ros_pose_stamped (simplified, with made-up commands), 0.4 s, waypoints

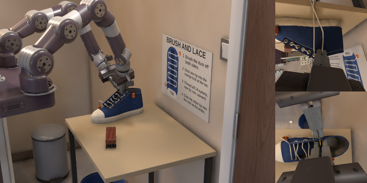R 536 0 130, 24 41 -88, 97 0 26, 10. L 537 43 125, 17 -77 -62, 96 -1 27, 2. Base. Camera -353 -1557 782, 50 80 -35, 85 -53 -1
right_pose: {position: {x: 0.5358, y: -0.0004, z: 0.1305}, orientation: {x: -0.667, y: -0.703, z: -0.240, w: 0.058}}
right_gripper: {position: 0.0100}
left_pose: {position: {x: 0.5367, y: 0.0430, z: 0.1251}, orientation: {x: 0.678, y: 0.591, z: -0.208, w: 0.383}}
left_gripper: {position: 0.0021}
base: {forward: 0.0000, left: 0.0000, turn_left: 0.000}

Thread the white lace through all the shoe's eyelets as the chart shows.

right_pose: {position: {x: 0.5361, y: -0.0003, z: 0.1306}, orientation: {x: -0.667, y: -0.703, z: -0.240, w: 0.058}}
right_gripper: {position: 0.0000}
left_pose: {position: {x: 0.5370, y: 0.0429, z: 0.1249}, orientation: {x: 0.678, y: 0.592, z: -0.208, w: 0.383}}
left_gripper: {position: 0.0000}
base: {forward: 0.0001, left: 0.0002, turn_left: 0.000}
